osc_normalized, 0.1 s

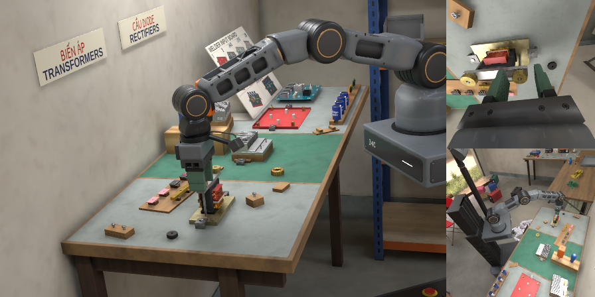R 681 65 103, 0 0 -100, 51 86 0, 48. Base. Camera 948 1360 644, -23 -91 -33, -95 28 -10

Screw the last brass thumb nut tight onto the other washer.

[0.003, -0.004, -0.002, 0.002, -0.001, 0.332, -0.01, 0.000, 0.000, 0.000]
